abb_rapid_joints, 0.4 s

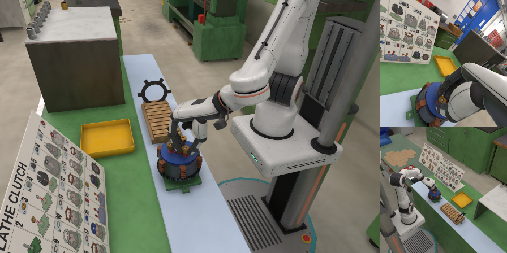R joints -38 -8 134 -69 71 94, 451 118 972, 6 -6 -100, 68 -73 8, 15, tips 22 48 177, 34 83 178, 9 86 178, -14 58 84, -31 57 77. Torso joints 489. Base. Camera 642 705 1498, -26 -77 -59, -95 30 4
MoveAbsJ [-38.4,-7.6,134.3,-69.2,71.3,94.1], vmax, fine, tool0;
g_MoveTo 14.6;
Set_thumb [21.9,48.5,176.6];
Set_index [34.0,82.8,177.7];
Set_middle [9.1,86.0,177.6];
Set_ring [-14.3,58.5,84.4];
Set_little [-30.8,57.4,76.6];
Set_torso [488.5];
Set_base [0.0,0.0,0.0];

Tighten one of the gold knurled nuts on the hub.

MoveAbsJ [-38.4,3.5,122.4,-66.4,89.8,102.6], vmax, fine, tool0;
g_MoveTo 0.0;
Set_thumb [22.6,68.1,170.1];
Set_index [31.9,74.1,174.5];
Set_middle [8.2,76.9,173.3];
Set_ring [-14.1,60.3,82.0];
Set_little [-30.1,57.9,75.9];
Set_base [0.0,0.1,0.0];
